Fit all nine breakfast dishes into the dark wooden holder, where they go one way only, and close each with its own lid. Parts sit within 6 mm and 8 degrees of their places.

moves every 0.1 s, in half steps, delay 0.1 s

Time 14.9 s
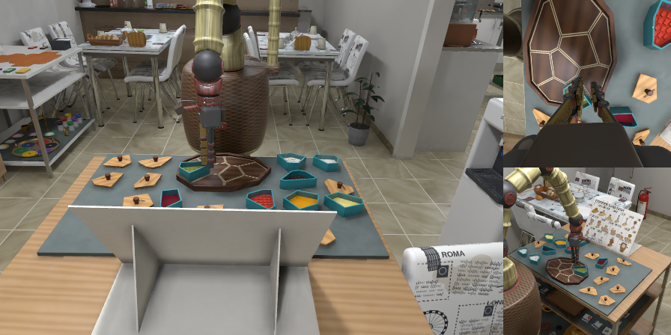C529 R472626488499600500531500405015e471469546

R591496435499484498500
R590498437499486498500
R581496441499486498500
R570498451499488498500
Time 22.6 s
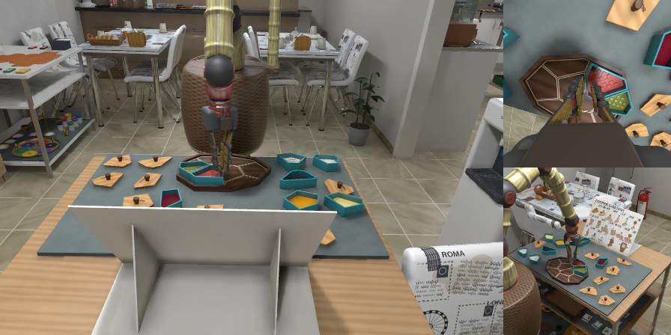C529 R477628489500600499410500456015e475471545

R511486480500504500500
R518494463500508500500
R529498447500512500500
R538496430500514500500
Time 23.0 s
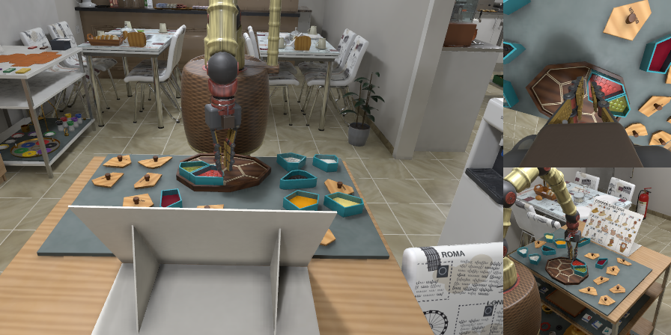C529 R481626484500600500408500460015e477470544

R546496418500516500500
R553498408499520498500
R556498405499520498500
R555496403497520499500
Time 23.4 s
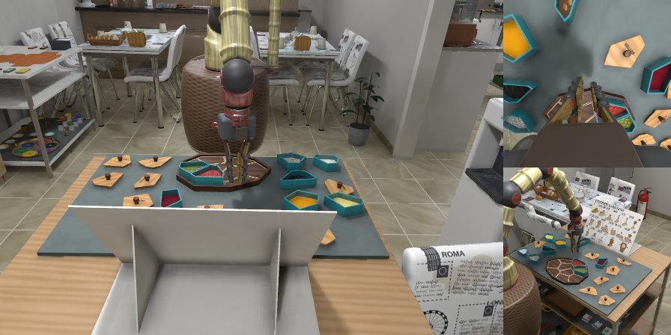C529 R491626465500600500404500472015e482478536

R555496403497522499500
R555496403497522499500
R552496406497520499500
R548498412497518499500
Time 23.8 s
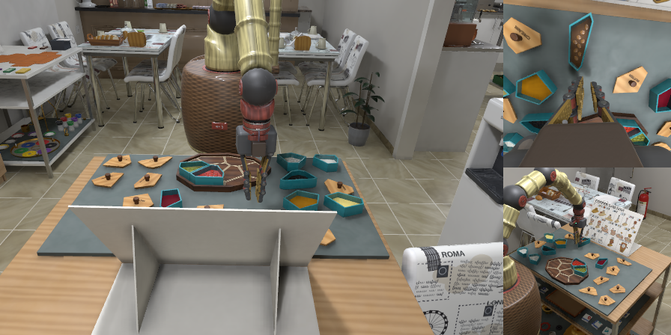C529 R504626444500600500401500487015e488489527

R543500426499516498500
R534502440499512498500
R522506457497510499500
R513512475
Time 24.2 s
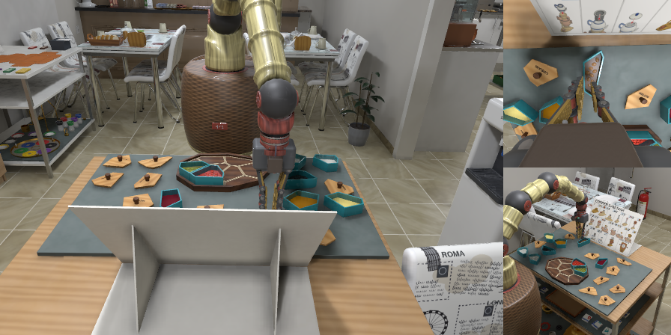C529 R513627429500600501400500498015e493503519

R506512489497504499500
R503508497
R500502500
hold
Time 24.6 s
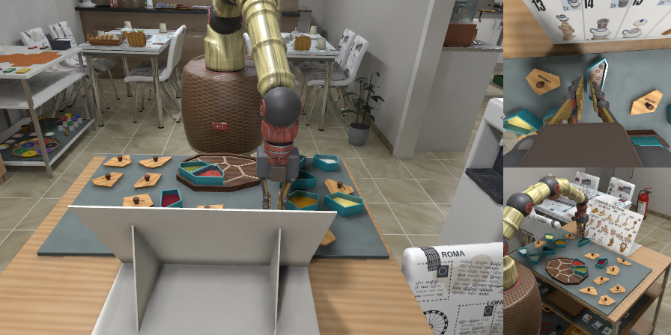C529 R514630426500600500400500501015e494509517

hold
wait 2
R497500503
R497506503
R497514503
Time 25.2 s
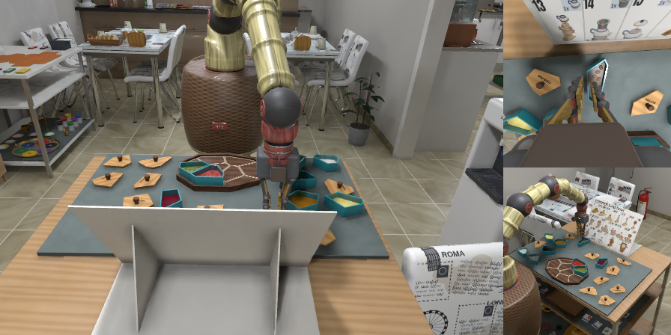C529 R514630426500600500400500501015e494509517

R497520503500498500485
R497518503
R497510503500500500500
R499500503
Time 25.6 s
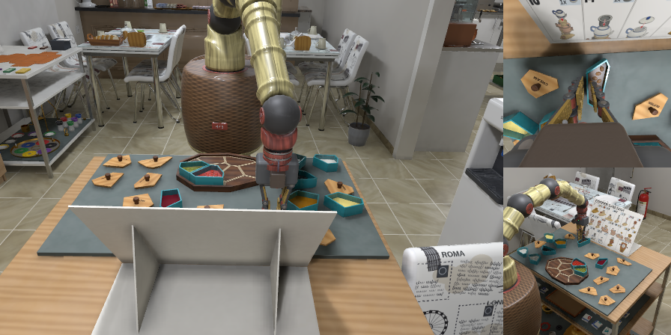C529 R514635426500600500400500500015e494512516

hold
hold
hold
hold
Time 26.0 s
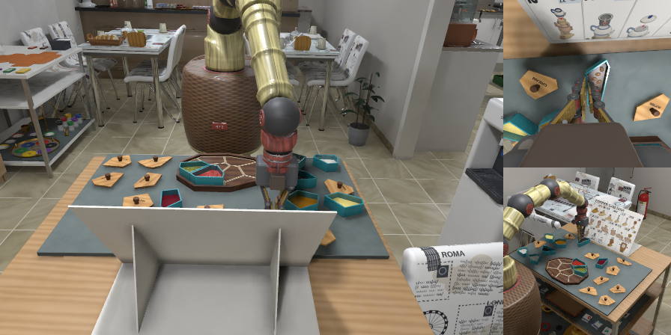C529 R514635426500600500400500500003e495513516

hold
hold
hold
R497494503
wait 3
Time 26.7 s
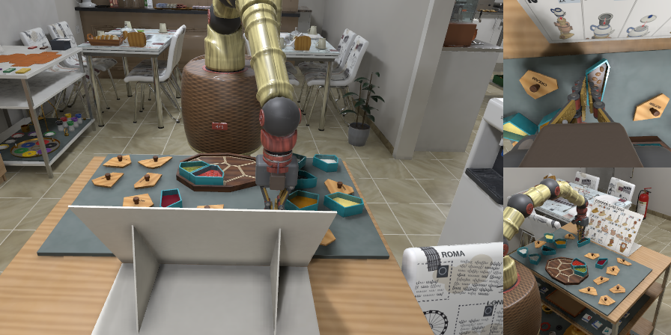C529 R514635426500600500400500500003e494513516

R497486503
R498476505500498500500
R495458513500490500500
R491444524500480500500
R484434538500464500500
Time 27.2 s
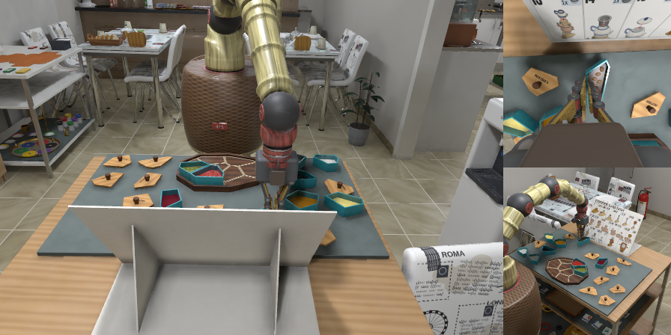C529 R514632427500600500400500497003e494509517

R480440553500450500500
R474458569501436502500
R471474581503422501500
R466488590503414501500
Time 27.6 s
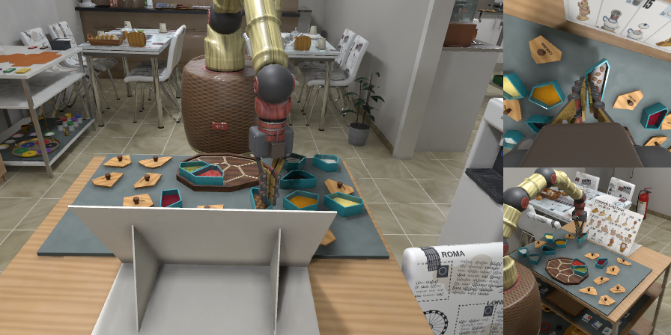C529 R511621435501600499405500470003e492493525

R464494595503410501500
R465496597503408501500
R464494595502406499500
R464494595502406499500
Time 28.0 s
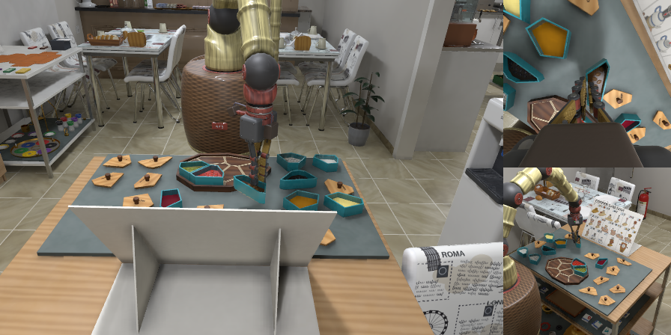C529 R503620457500600499448499415003e488480534

R466496594500408500500
R467496592501410502500
R467496587501416502500
R472494574502428499500
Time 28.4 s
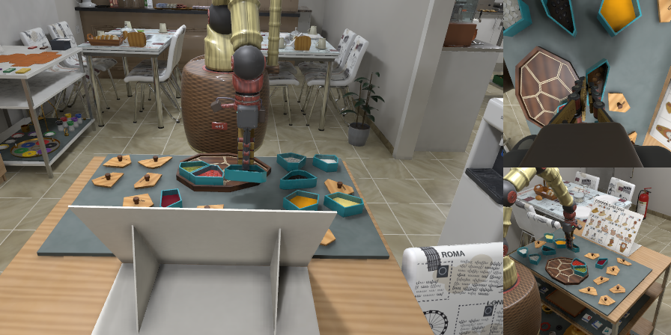C529 R497620474500600499505499400003e485470544

R477496561502440499500
R485498544502456499500
R489502529500472500500
R493504514500486500500
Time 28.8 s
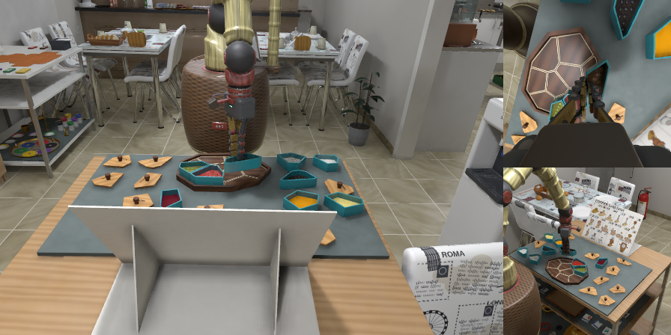C529 R491620488500600499552499415003e482465550

R495508509
R497508503
R499506503
hold
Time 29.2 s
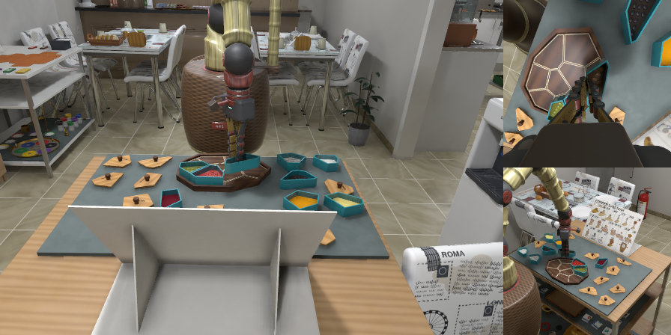C529 R490622491500600500560500420003e482466550

hold
hold
R498500501
R498506501
R499516503498498501500
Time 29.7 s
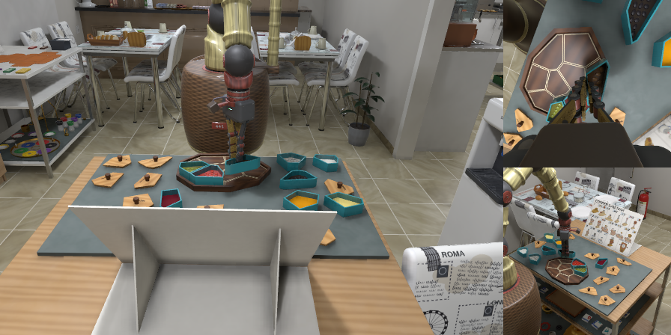C529 R490623491500600499559499420003e482466549

R497522503
R496528506
R494530505
R495524504
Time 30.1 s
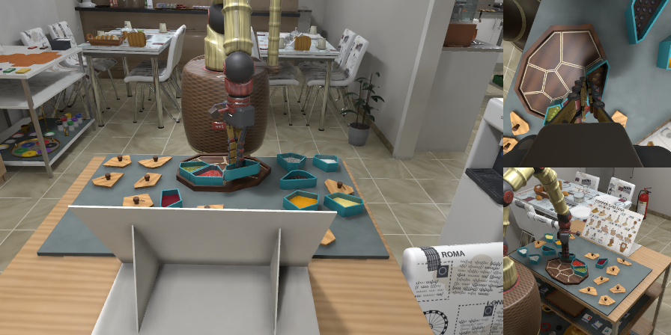C529 R490628491500600499560499420003e483470547

R497514499
R499508498
R498504501
Re503504479
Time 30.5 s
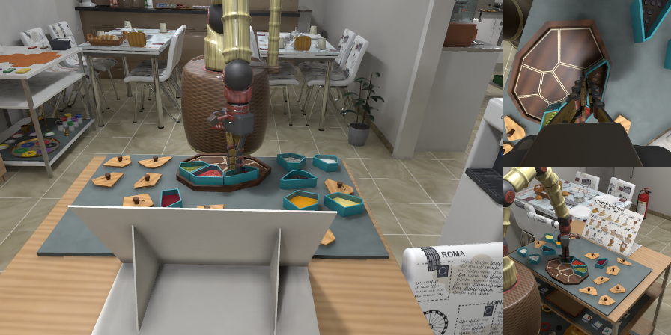C529 R490633491500600499560499420003e483473544

hold
hold
hold
R499498503500500500510
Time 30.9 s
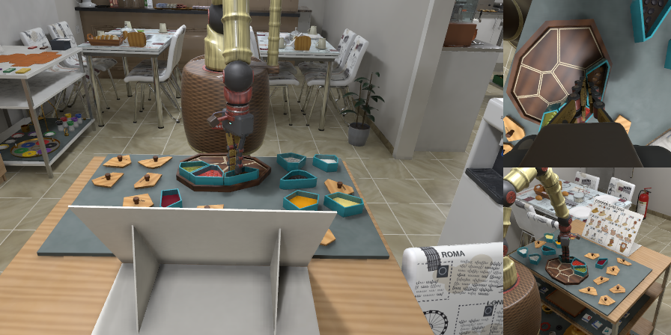C529 R490633491500600499560499420003e483473543

R499498503500502500509
hold
R499498503500500500500
hold
hold
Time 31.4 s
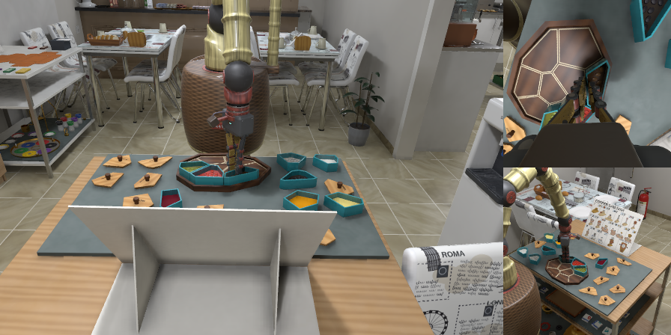C529 R490633491500600499560500420011e483473543

hold
R497490503
R497480503
R498470501
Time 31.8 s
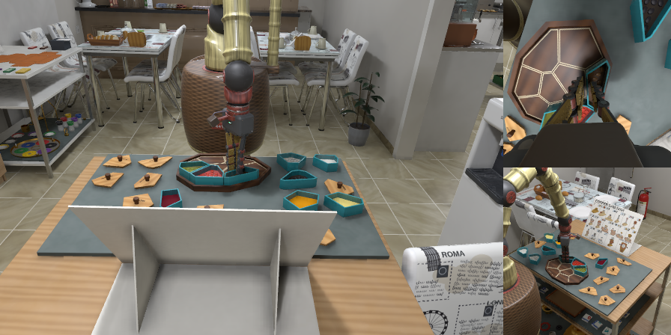C529 R490632491500600499560500420015e483472543

R500466500
R505472498500502500500
R515480495500506500500
R531490490500514500500
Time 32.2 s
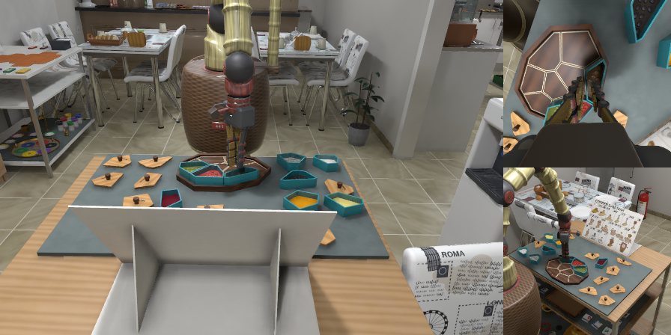C529 R491627490499600499559500419015e483469546

R547494483500520500500
R565498479500528500500
R581496474500534500500
R593496469499540498500
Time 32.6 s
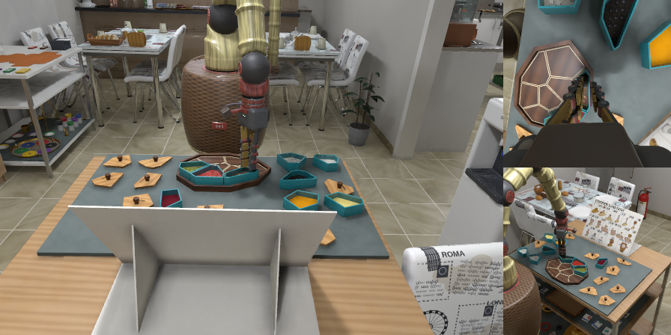C529 R502626486499600499544500410015e488470545

R601496465499542498500
R602498465499544498500
R604498464499544498500
R604496464499544498500
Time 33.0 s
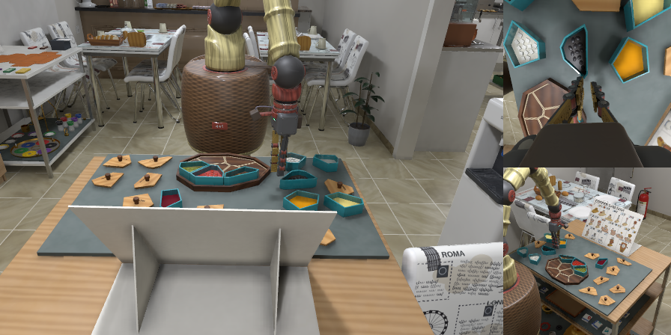C529 R524626479499600500515500401015e500475543

R602496465499544498500
R602496465499544498500
R602496465499544498500
R597496467499540498500
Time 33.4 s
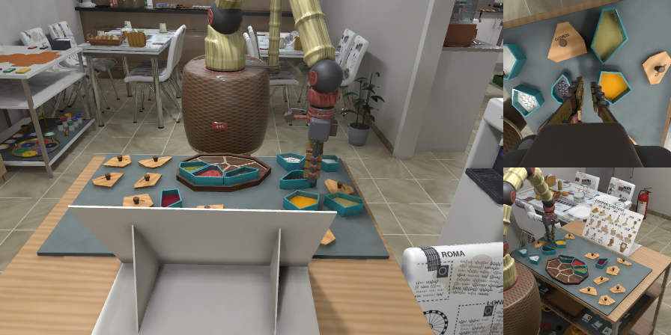C529 R547626471499600500483500402015e511483540

R588496471497536499500
R571500477497530499500
R553504482499524498500
R534510489499516498500
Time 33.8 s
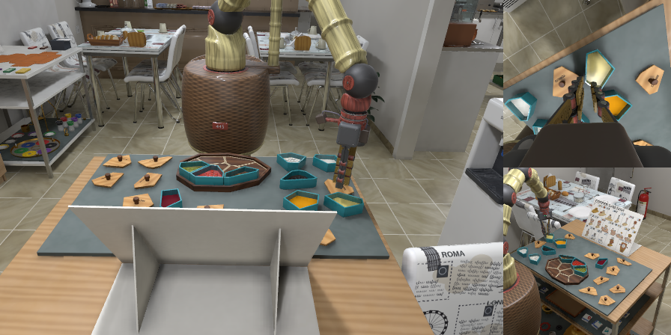C529 R565627465499600500459500409015e521491537

R521512493499510498500
R508512499
R503506501
hold
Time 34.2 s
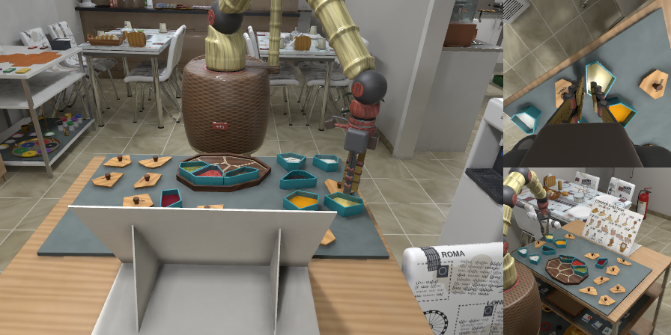C529 R569630463499600500453500412015e524497536

hold
hold
R496502502
R498508501499502498500
R499516503
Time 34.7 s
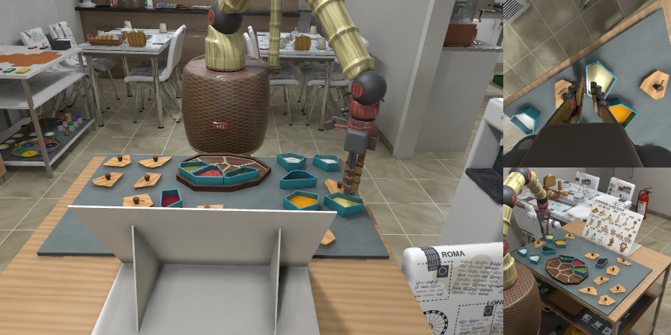C529 R569630463500600500453500412015e525497535

R499518503499500498485
R497516503
R497510503498500501500
R497504503
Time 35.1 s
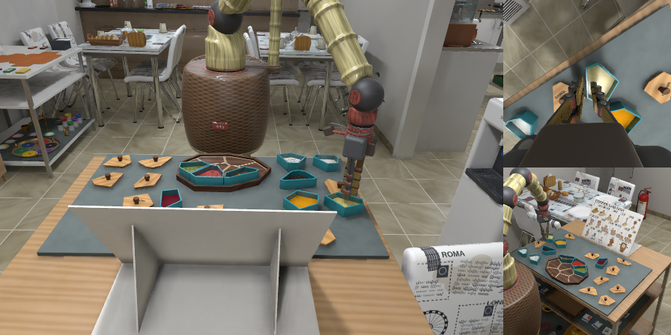C529 R569635463501600500453500412015e525500534

hold
hold
hold
hold
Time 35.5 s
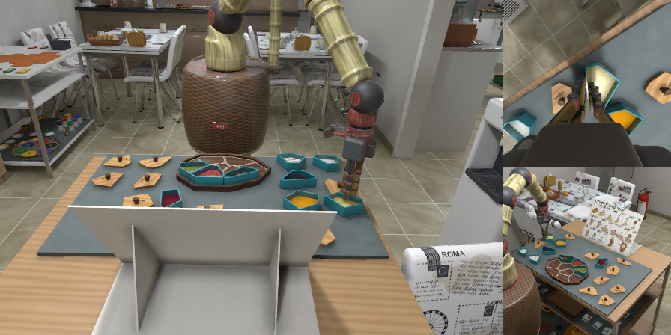C529 R569636463500600499453499412003e525500535

hold
hold
R498488501
R498476501
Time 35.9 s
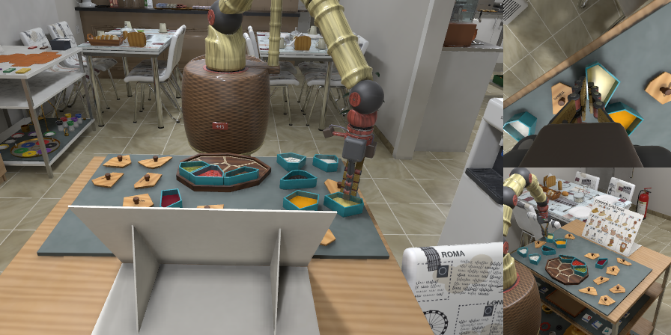C529 R569636463500600499453499412003e525500534

R497456503
R494442505500498500500
R484436507500492500500
R469442514500486500500
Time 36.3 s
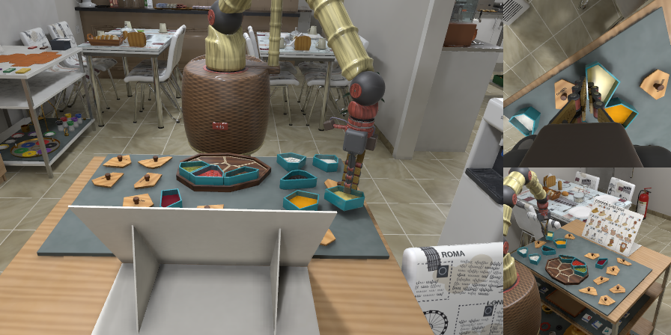C529 R569630464500600499453499412003e524495536

R453458521500478500500
R438472528500470500500
R422486536502462499500
R412492542501456502500
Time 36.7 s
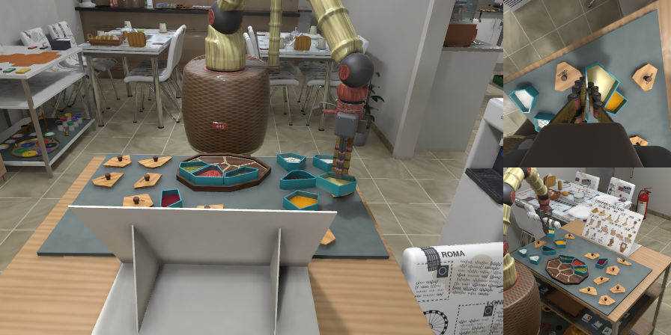C529 R561621467501600499464499407003e518485540

R403494544501452502500
R404494546501452502500
R402496546501452502500
R402496545501452502500
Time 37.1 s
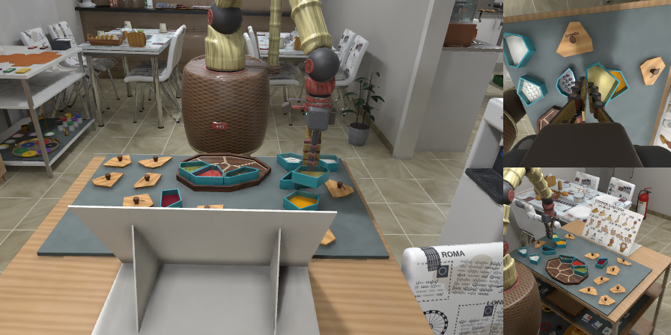C529 R540620476501600499500499400003e508476544

R402496545500452500500
R403494544500452500500
R402496546501450502500
R402496545501450502500
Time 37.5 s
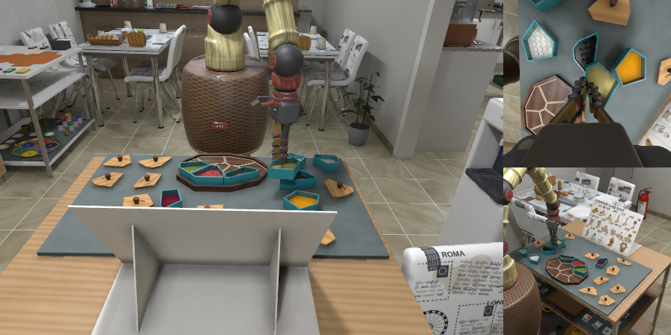C529 R520620485501600499535499406003e497469548

R403496544500450500500
R403494544500452500500
R406496545499454503500
R412496542499456503500
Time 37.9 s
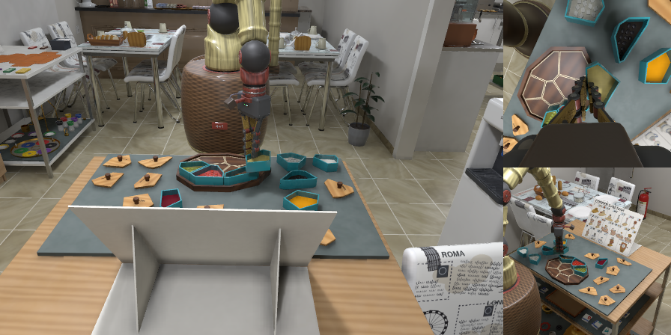C529 R502620492501600499563499422003e486464552

R424496537501462502500
R440496527500468500500
R456498520500476500500
R471500513500484500500
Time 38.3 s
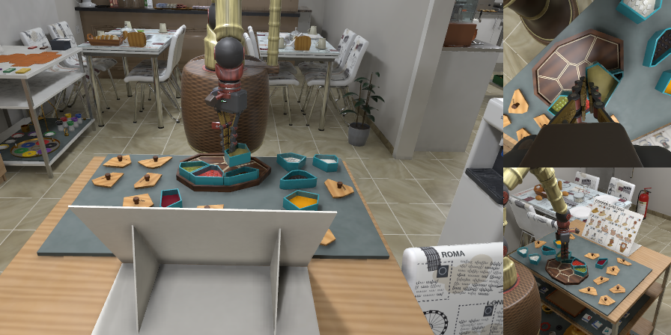C529 R483620501501600499584499446003e478461556

R484504507
R494508505
R499510503
R498506501
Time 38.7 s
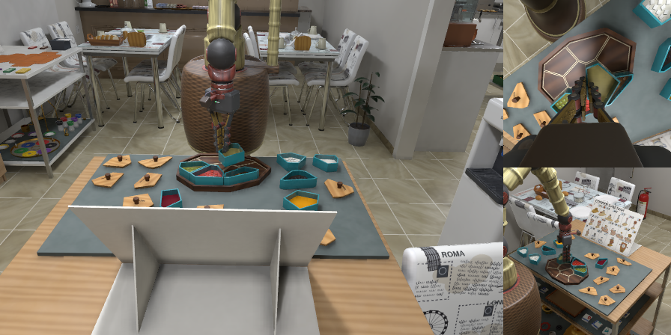C529 R479621502501600499588499452003e476462555

hold
hold
hold
R498500501498498501500
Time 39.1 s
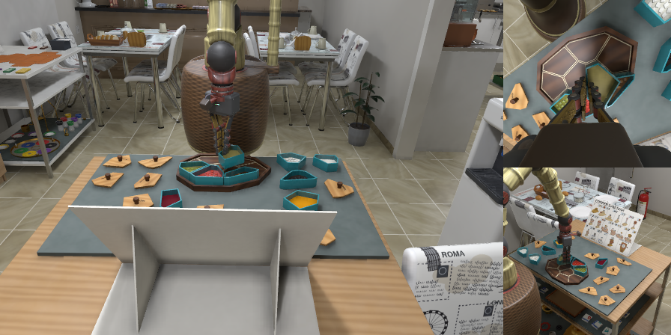C529 R479623502501600499588499452003e476462555

R500506500
R500514500
R498522501
R497530503
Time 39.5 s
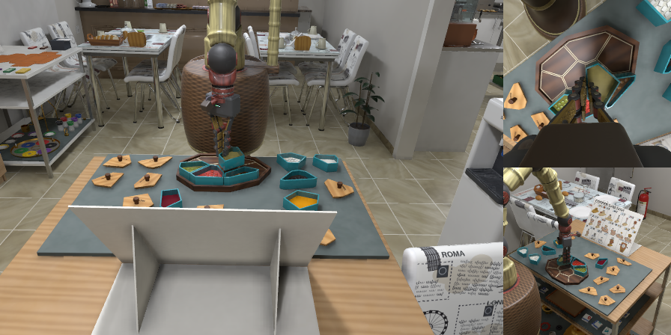C529 R479625502500600499588499453003e476464553

R498532501
R498524501
R498516501
R498506501
